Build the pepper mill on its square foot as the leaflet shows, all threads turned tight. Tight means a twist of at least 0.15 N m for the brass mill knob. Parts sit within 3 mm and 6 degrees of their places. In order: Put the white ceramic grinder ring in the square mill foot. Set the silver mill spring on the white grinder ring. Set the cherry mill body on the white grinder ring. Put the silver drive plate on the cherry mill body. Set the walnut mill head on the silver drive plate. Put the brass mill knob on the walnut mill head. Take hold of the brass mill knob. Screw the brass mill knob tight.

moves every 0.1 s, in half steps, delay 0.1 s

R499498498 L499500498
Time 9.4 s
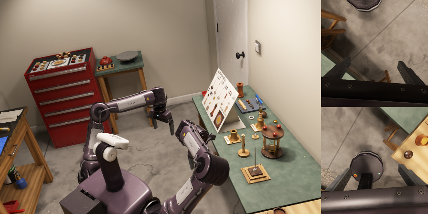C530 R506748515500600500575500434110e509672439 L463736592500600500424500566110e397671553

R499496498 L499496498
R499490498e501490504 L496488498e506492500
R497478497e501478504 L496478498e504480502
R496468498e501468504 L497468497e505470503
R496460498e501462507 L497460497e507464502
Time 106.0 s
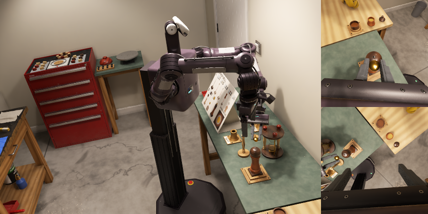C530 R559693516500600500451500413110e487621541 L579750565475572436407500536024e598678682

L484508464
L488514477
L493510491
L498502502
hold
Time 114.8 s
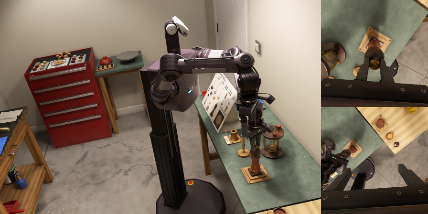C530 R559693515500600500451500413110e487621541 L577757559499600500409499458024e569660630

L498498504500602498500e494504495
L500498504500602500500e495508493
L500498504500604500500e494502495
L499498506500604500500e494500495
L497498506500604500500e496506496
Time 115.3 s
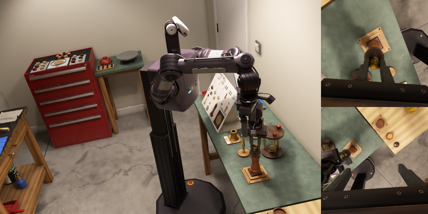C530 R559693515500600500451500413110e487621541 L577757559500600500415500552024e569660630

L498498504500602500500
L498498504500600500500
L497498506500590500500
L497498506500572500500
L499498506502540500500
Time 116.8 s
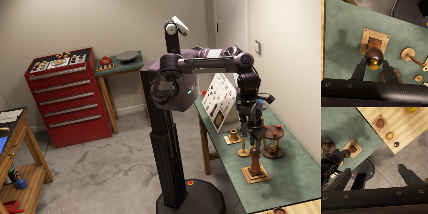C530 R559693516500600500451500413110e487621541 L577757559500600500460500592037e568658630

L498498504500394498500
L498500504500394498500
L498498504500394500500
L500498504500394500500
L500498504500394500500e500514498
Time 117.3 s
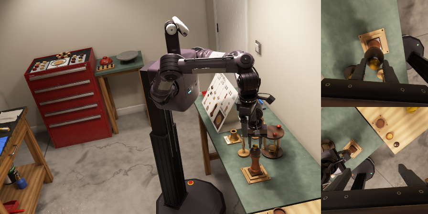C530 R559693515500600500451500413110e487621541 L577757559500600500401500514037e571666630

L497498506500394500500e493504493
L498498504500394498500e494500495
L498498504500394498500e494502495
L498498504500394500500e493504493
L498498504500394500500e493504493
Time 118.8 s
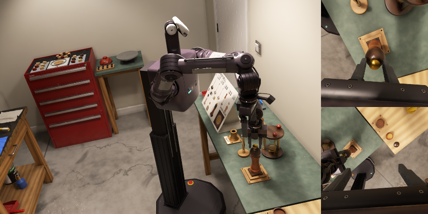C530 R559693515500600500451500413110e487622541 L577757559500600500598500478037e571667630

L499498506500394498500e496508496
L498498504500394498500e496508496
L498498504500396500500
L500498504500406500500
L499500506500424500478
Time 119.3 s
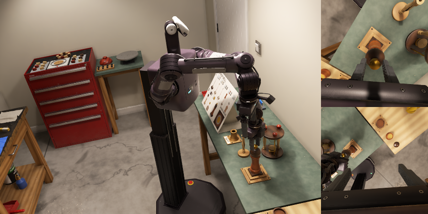C530 R559693515500600500451500413110e487621541 L577756559500600501571500570037e571668630

L498500504500458500500
hold
hold
hold
hold
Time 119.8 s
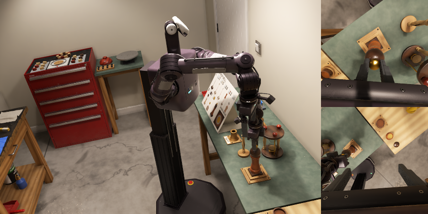C530 R559693515500600500451500413110e487621541 L577757559500600501550499587024e572671630

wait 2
L499498506498530500500e498488500
L499498506498564500500
L498498504500586500500
L498498504500598500500
L498498504500604500500
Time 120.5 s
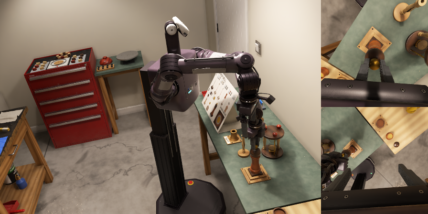C530 R559693515500600500451500413110e487622541 L577757559500600500581500559024e571667631

L500498504500606500500e485474492
L499498506500606500500
L497498506500606500500
L498498504500606500500e492498495
L500498504500606500500
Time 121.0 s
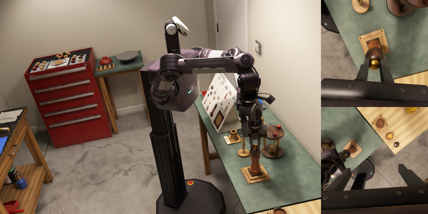C530 R559693515500600500451500413110e487621541 L577757559500600500593500463024e569660630

L499498506500606500500e496504496
L497498506500606500500e498508496
L498498504500606500500e496506496
L498498504500608500500e496508496
L498498504500608500500e496506496
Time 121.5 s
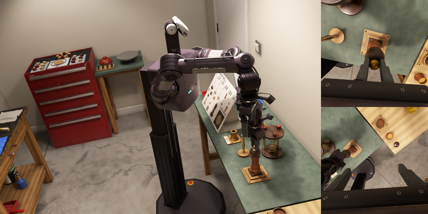C530 R559693515500600500451500413110e487621541 L577757559500600500517500402023e569660630

L500498504500606502500e496506496
L500498504500606502500e496506496
L497498506500606500500e496506496
L498498504498606500500e498508496
L500498504500606500500e494502495
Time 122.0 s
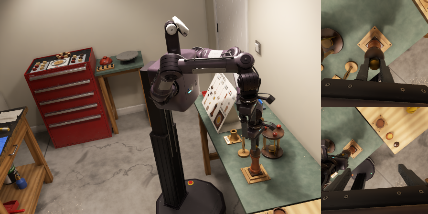C530 R559693515500600500451500413110e487621541 L577757559500600500425500434023e569660630

L500498504500606502500e494502495
L497498506500606500500e496506496
L498498504500606500500e498506498
L500498504500606502500e496506496
L500498504500608502500e496506496
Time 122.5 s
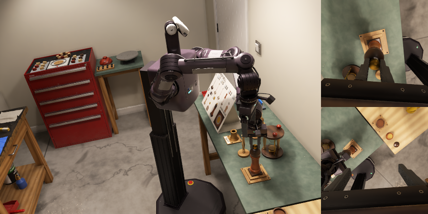C530 R559693515500600500451500413110e487621541 L577757559501600500404500529023e569660630

L497498506500606500500e496506496
L497498506500606500500e496506496
L497498506500604500500
L500498504500592500500
L500498504500574500514
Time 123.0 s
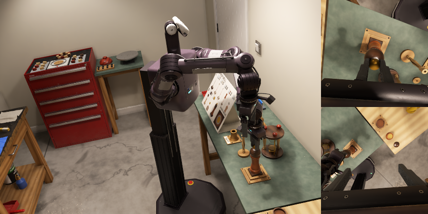C530 R559693515500600500451500413110e487621541 L577757559500600500464500593023e569659630

L498498504500542500500
L500498504500514500500
hold
hold
hold
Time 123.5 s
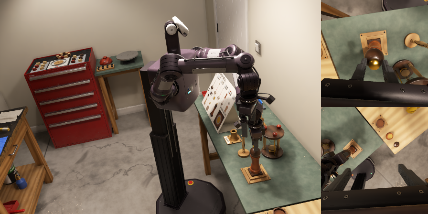C530 R559693515500600500451500413110e487621541 L577757559500600500509500600037e567657630

L498498504500494500500
L498498504500468500500
L500500504500438500500
L500500504500414500500
L500498504500398500500
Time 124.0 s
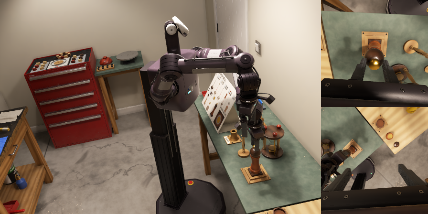C530 R559693515500600500451500413110e487621541 L577757559500600500485500599037e568658630

L497498506500394500500
L497498506500392500500
L500498504500392500500
L500498504500392500500
L498500504500392500500e495512493
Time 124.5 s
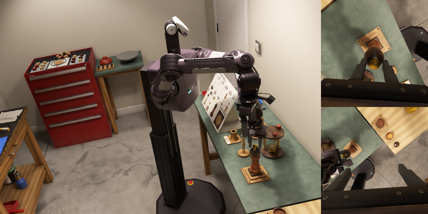C530 R559693515500600500451500413110e487621541 L577757559500600500413500549037e571666631

L498500504500390500500e493502493
L498498504500392498500e493504493
L498498504500392500500e493504493
L498498504500390500500e493504493
L500498504500392500500e493504493
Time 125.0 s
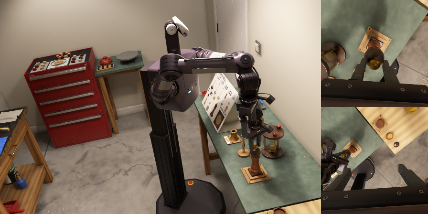C530 R559693515500600500451500413110e487621541 L577757559500600500419500441037e571667631

L497498506500392500500e493504493
L499498506500392500500e494500495
L500498504500392500500
L498498504500390500500e496508496
L497500506500390498500e494498495
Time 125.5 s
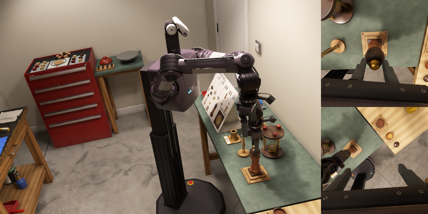C530 R559693515500600500451500413110e487622541 L577757559500600500510500401037e572668631

L499498506500392498500e494498495
L500498504500392500500e493504493
L500498504500392500500e493506493
L498498504500392500500e493504493
L498498504500390500500e494500495
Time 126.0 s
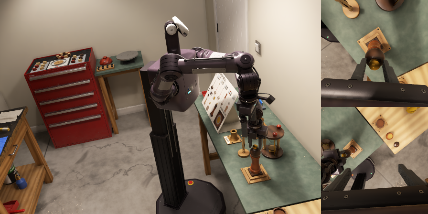C530 R559693515500600500451500413110e487622541 L577757559500600500591500459037e571667631

L500498504500390500500e498504498
L498498504500392500500e496508496
L498498504500392500500e493504493
L497500506500394500500
L499498506500406500500
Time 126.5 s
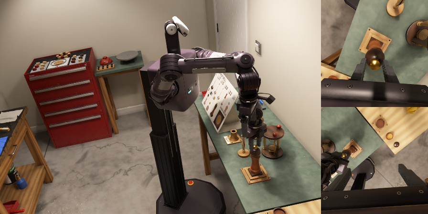C530 R559693515500600500451500413110e487621541 L577757559500600500582500558037e571667630

L499500506500424500478
L500500504500456500500e496506496
hold
hold
L498498504
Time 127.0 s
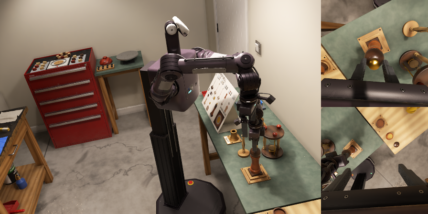C530 R559693515500600500451500413110e487621541 L577757559500600500538500593037e572670631

hold
hold
hold
L499498506498530500500
L500498504498562500500
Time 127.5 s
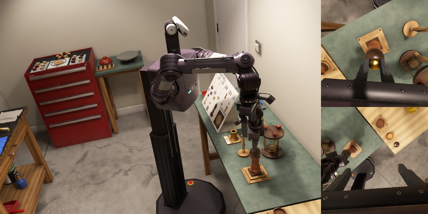C530 R559693515500600500451500413110e487621541 L577757559500600501538500592024e572670630

L498498504500582500500
L498498504500594500500
L498498504500600500500e488476495
L498498504500602500500
L498498504500602500500
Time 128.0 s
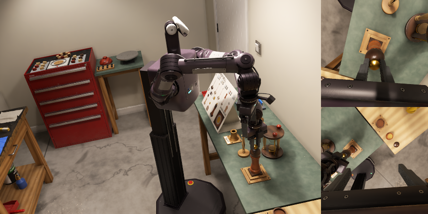C530 R559693515500600500451500413110e487621541 L577757559500600500592500538024e571665630

L500498504500602500500
L499498506500602500500e492488497
L497498506500602500500e498504498
L498498504500602500500
L498498504500602502500e496506496
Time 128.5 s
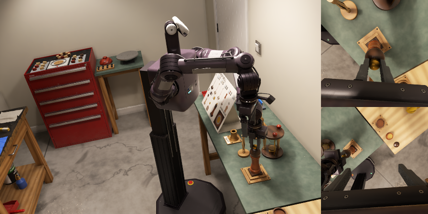C530 R559693515500600500451500413110e487621541 L577757559501600500583500444024e569661630

L498498504500602500500e498506498
L497498506500602500500e496506496
L499498506500602500500e496506496
L500498504500602500500e496506496
L500498504500602500500e493502493
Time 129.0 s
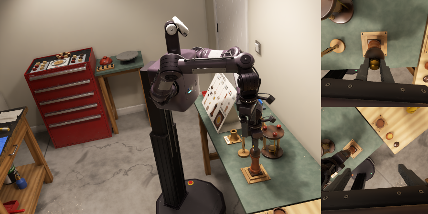C530 R559693515500600500451500413110e487622541 L577757559500600500500500400024e569660630

L499498506500602500500e496506496
L497496506500602500500e496506496
L498498504500602500500e493502493
L500498504500602500500e493502493
L500496504500602500500e496506496
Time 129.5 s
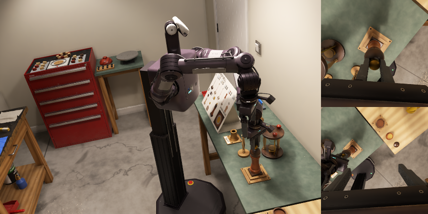C530 R559693515500600500451500413110e487621541 L577757559500600500412500452024e569660630

L498496504500602500500e496508496
L498498504500602500500e494504495
L498498504500602500500e496502498
L499496506500602500500e496504496
L500496504500604500500e496506496
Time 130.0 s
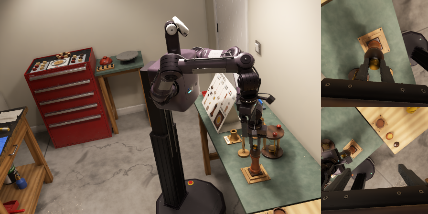C530 R559693515500600500451500413110e487621541 L577757559500600500411500545024e569660630

L500496504500602500500e494502495
L498498504500602500500
L498496504500600500500
L497496506500588500500
L499496506500572500513
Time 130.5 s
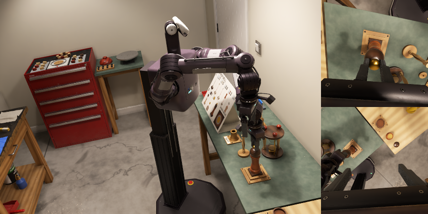C530 R559693515500600500451500413110e487621541 L577757559500600500486500599024e568657630

L500496504500540500500
L500496504500512500500
hold
hold
hold
